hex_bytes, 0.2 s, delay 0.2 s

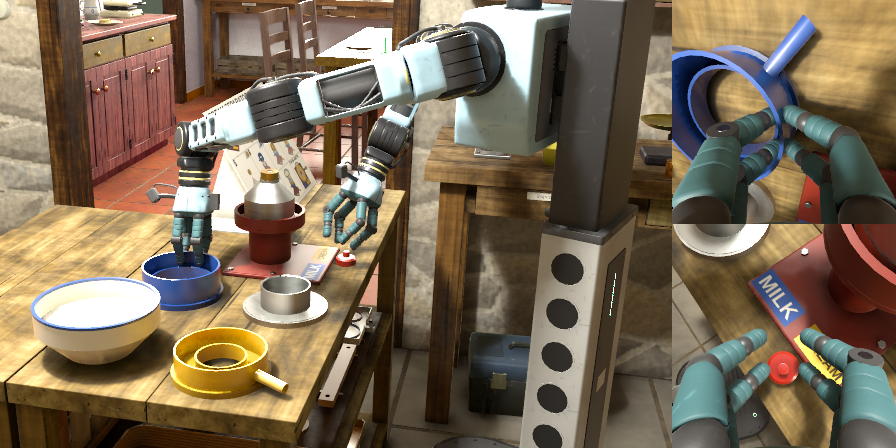R 24 571 1569, -40 84 -36, -67 -1 74, 28, tips 18 -23 131, 19 22 131, -19 22 131, -19 -22 131. L -260 584 1479, -3 97 -25, 12 26 96, 0, tips 19 5 129, 19 -7 131, -19 -7 131, -19 6 130. Base. Camera 631, 1 33 94, 100 -2 0

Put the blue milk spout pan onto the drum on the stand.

800800800800800800BF08008008008008008008008008008008008008037EE7D3800800800FFF800800800800800800800800800800800800800800800
